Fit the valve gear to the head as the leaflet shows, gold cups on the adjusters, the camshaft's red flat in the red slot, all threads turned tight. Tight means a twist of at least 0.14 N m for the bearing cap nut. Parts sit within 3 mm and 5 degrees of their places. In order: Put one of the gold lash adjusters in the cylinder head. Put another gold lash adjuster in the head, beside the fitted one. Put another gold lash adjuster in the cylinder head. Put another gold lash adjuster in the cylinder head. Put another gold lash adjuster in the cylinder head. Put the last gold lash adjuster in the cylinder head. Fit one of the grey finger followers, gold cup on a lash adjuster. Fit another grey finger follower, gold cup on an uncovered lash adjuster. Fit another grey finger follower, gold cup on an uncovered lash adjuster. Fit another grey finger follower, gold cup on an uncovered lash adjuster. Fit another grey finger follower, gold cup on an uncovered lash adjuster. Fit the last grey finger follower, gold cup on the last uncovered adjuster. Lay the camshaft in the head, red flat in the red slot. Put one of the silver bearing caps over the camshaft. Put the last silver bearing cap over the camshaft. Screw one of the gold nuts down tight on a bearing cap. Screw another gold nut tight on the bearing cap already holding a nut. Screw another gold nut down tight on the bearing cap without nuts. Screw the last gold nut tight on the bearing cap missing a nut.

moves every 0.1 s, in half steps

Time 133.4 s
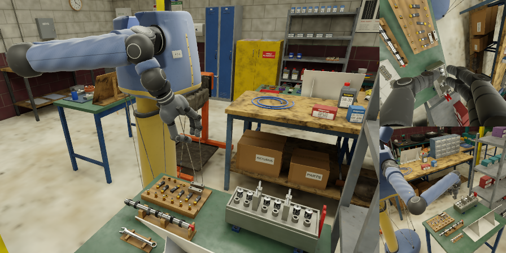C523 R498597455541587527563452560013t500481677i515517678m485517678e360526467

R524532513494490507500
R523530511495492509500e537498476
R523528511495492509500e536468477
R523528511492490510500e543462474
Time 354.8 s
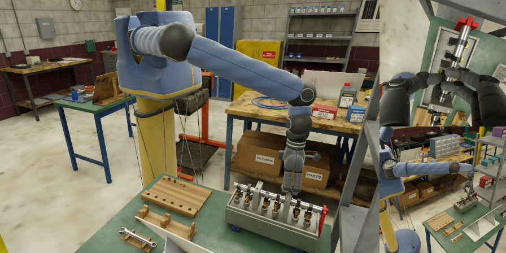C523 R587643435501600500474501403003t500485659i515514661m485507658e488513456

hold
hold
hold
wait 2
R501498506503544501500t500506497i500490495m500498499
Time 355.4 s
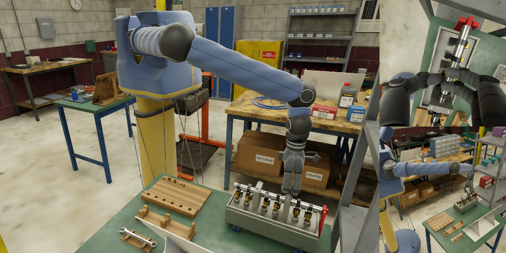C523 R587644435501600500474501403002t500486658i515514661m485507658e488513456

R502498508503586501500t500507496m500497498
R502498508500600500500t500508496i500489494
R502498508500600500500m500498499
R503498507500600500500
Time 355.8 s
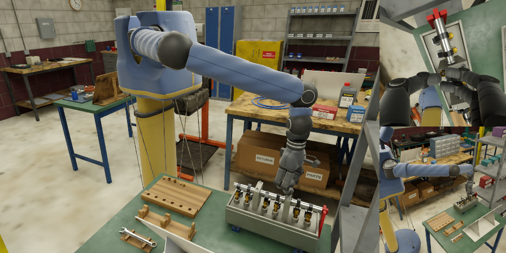C523 R588644436501600501418501442001t500486659i515514661m485504656e486520455

R505498506501600502500e510530507
R505498506501598502500e515530504
R504500505500598500500e510530502
R504500505498598501500
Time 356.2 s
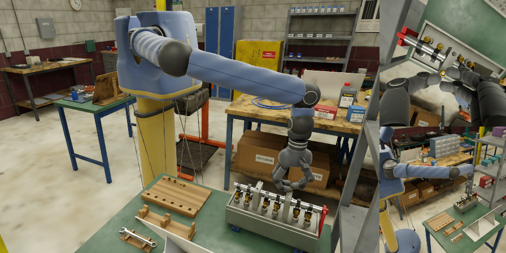C523 R589644436501600501401501513000t500486659i515514661m485504656e486525455

R503500503499600503500
R503498503501602502500
R503498501500602500500
R502500499500602500500
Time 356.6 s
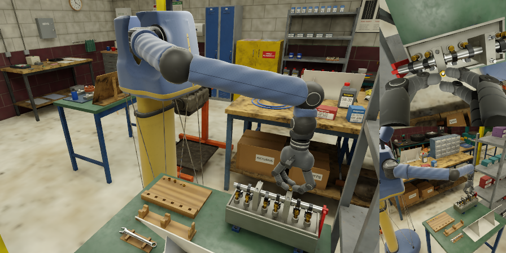C523 R590644435500600500437500578000t500486659i515514661m485504656e487531456

R500500500500604500500
R500500500498604501500
R499500498501602502500e515522509
R497500499501600502500
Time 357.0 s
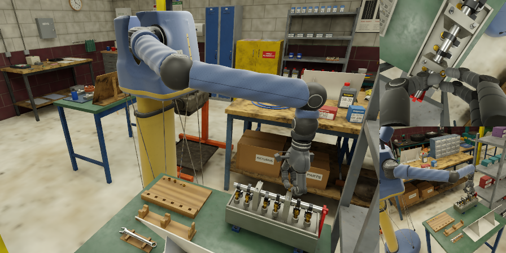C523 R591644434499600500510500599000t500486659i515514661m485504656e488536456

R496500500498598501500
R494498501498598501500
R494498501500598500500e502518504
R495500503500596500500e503508503
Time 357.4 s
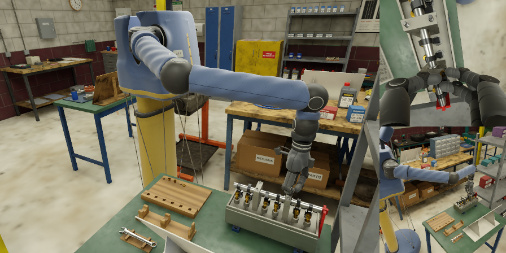C523 R590644432499600501575500566000t500486659i515514661m485504656e487540456

R493500503500594500500
R494498505500594500500e503504501
R494500505500594500500e504500500
R492500506498592501500e503506501
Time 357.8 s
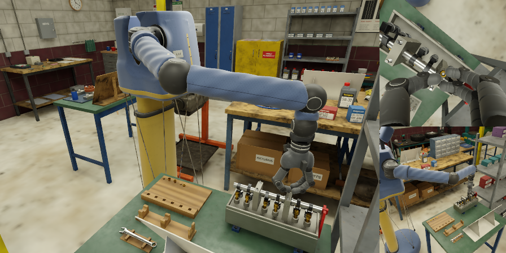C523 R589644432499600501600501501000t500486659i515514661m485504656e486540456

R493498508498592501500e503508501
R494500507500594500500e498506501
R495500509500594500500e503508501
R495500509500594500500e503508501
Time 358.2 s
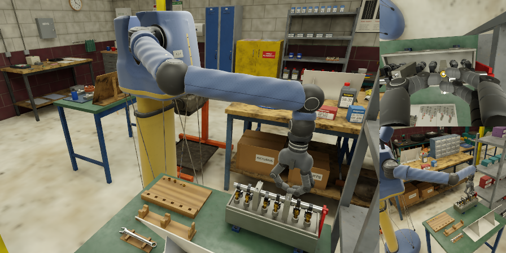C523 R587644433500600501577501436000t500487659i515514661m485504656e484540455

R495500509500592500500t500505497i500491496e498508501
R496500511500592500500t500501499i500497499e498508501
R496500511501592502500t500499500i500501500m500501500e503508503
R497500508501566502500t500497500i500502500m500503500e506506504
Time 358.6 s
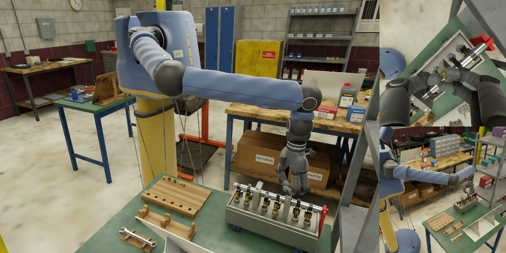C523 R587644434500600502517502402000t500486659i515515661m485504656e483541455

R498500505500528500500t500496500i500504500m500504500
R500496504t500495500i500505500m500505500
hold
Ri500500499m500507502
